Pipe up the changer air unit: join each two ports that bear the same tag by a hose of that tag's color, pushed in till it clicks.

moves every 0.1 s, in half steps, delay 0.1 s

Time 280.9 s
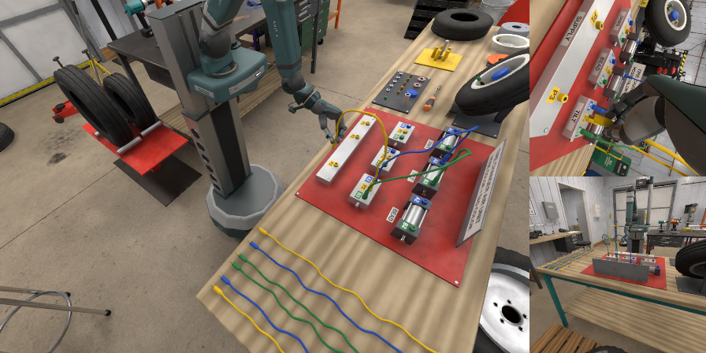C551 R551642400516556418597507524002t514534625i525555626m505548625e492521450

R515566495
R503554500t504520493i496488495m502494496
R499538502t504514495i495489496m502498499
R499522502t503508498i496491497m502500501
hold
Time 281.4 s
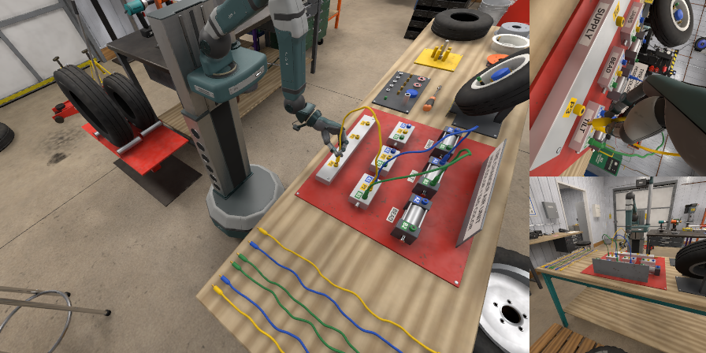C551 R553656399520551416597502524000t514538624i526556627m506544623e505537442

Rt501511496i497489496m500498499
Rt501514495i496488496m499497498
Rt502516494i496487495m499496497
Rt502518494i496486495m499495498
Rt503520492i496484494m500494497
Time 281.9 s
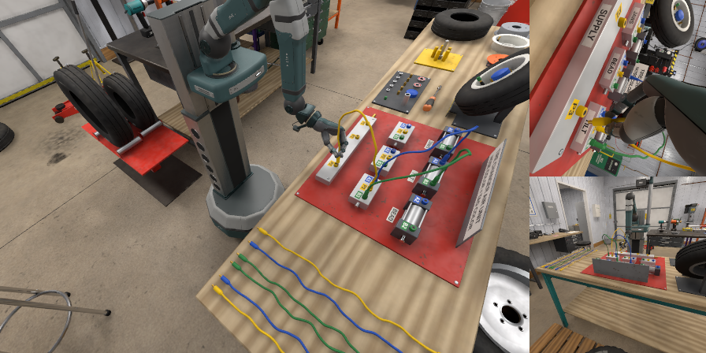C551 R554656399520551416597502524000t515538624i525556627m505543623e505538441

Rt503521492
hold
hold
hold
hold
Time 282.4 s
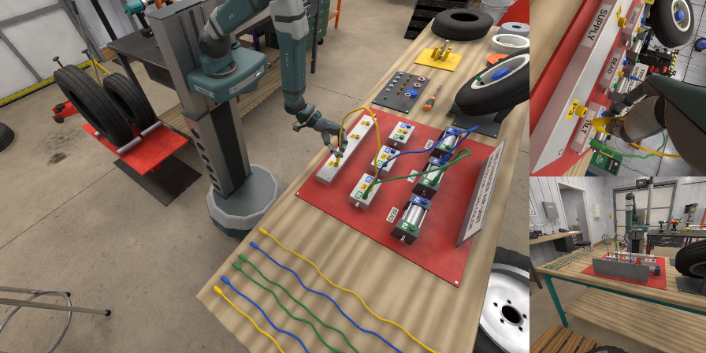C551 R554656399520551416597502524000t514539624i526557627m504542623e505538441

hold
hold
hold
hold
hold
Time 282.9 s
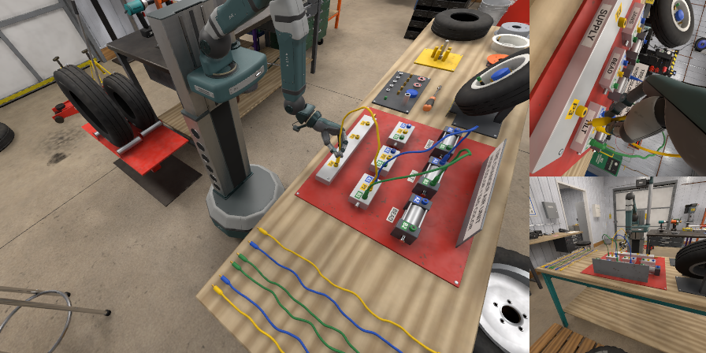C551 R554656399520551416597502524000t514539624i526557627m504542623e505538441

hold
R500494497508504497500
R500488497518510492500
R498482496529518488500
R497480495536522486500
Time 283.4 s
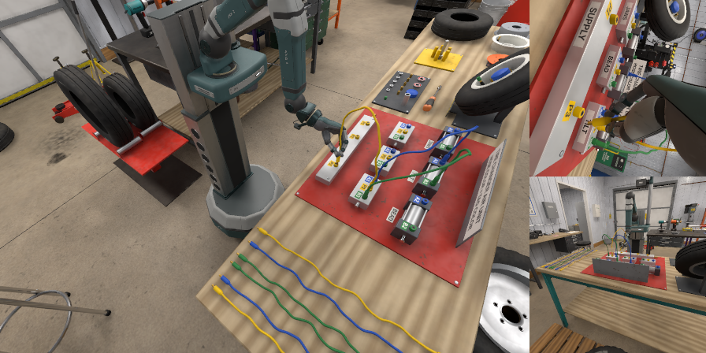C551 R553655399518557420598496519000t514539624i526557627m504542623e504536442

R498486493539524486500
R498496493539524486500
R498506493533524486500t502513495i496487495m502499499
R498510493529522488500t502508497i497489496m502501500
R498510496523518491500
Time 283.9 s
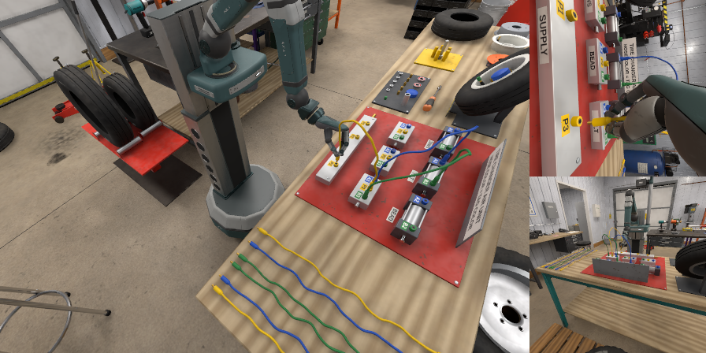C551 R553654398511579439598481494000t515539624i526557627m505543623e499531443

R498506499516512493500t501509497
R498502499
hold
R500500500500500500500
R500500500
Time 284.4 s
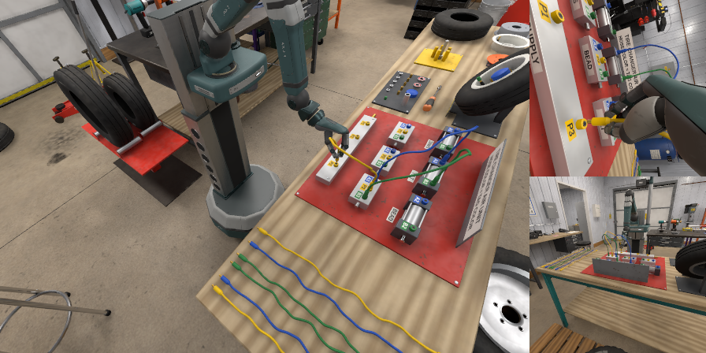C551 R552656398510584447596478484000t515537624i526556627m506544623e499531442

hold
hold
hold
R502502501495494506500
R503502503490488512500
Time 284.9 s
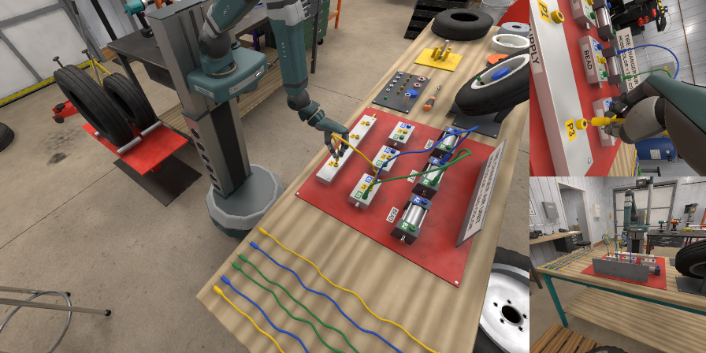C551 R552656398510584447596479485000t515537624i526556627m506544623e499531442

R503502503491490511500
R502502501495494506500
R500504500497496503500
R500506500
R500510500
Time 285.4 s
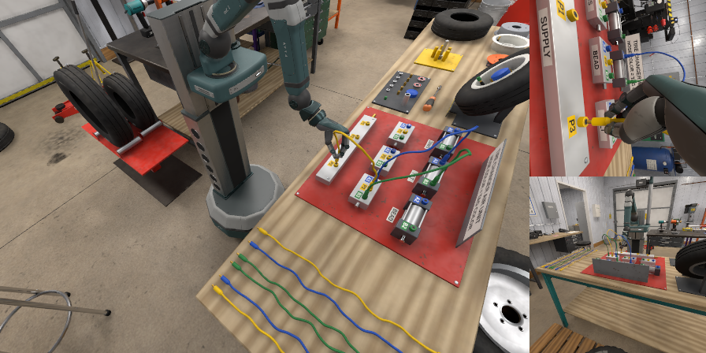C551 R553656398508581442599485492000t515537624i526556627m506544623e500531442

R500510500
R500508500
hold
hold
hold
hold
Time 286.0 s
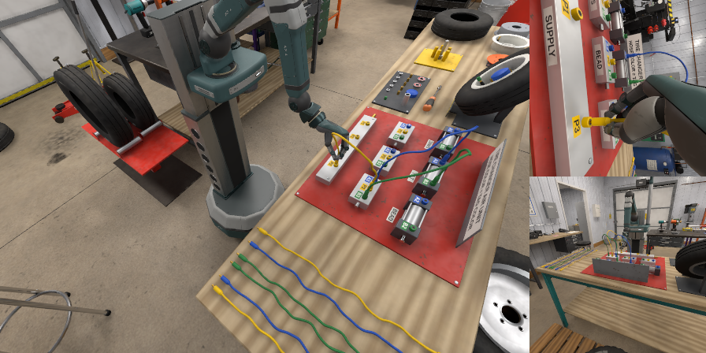C551 R553658398508581442599484492000t515537624i526556627m506544623e501533441

R500504500t501512496i496489496m500498499
R500510500t501513496
R500516500
R498520499
R497524500t502516495i496487496m499496499
